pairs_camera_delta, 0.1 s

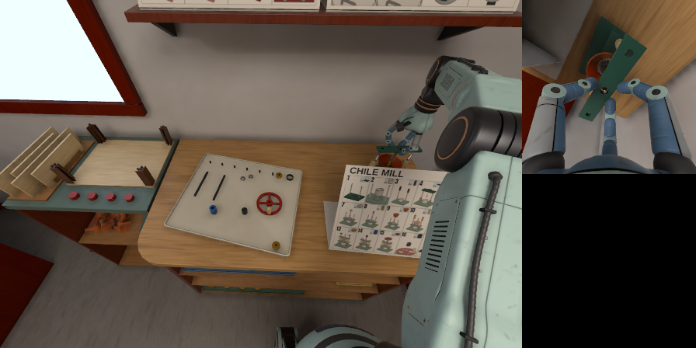R 484 -97 723, -1 65 76, -1 -76 65, 30, tips 0 -27 146, 17 12 144, -16 12 144. Base. Camera 701, 0 -63 -77

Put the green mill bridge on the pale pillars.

position x=+0 y=+3 z=+3 grip=-15 thumb thumb_x=+0 thumb_y=+8 thumb_z=-3 index index_x=-3 index_y=-5 index_z=-2 middle middle_x=+2 middle_y=-5 middle_z=-2 | base forward=+0 left=+0 turn_left=+0.0
